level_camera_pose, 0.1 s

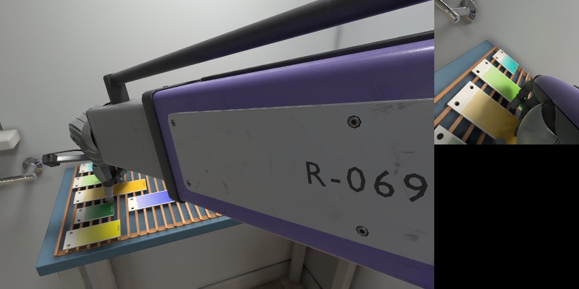R -258 382 519, 0 100 0, -33 0 95, 25, tips 16 17 106, 16 79 105, 7 36 87, -8 31 78, -18 32 70. Base. Camera 396, 0 45 89, 100 1 0
R435595380500600500467500595025t500500500i500500500m500500500r500500500l500500500 B500500500

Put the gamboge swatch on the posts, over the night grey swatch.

R436598380500600500467500595025t500501500i500499500l501500500
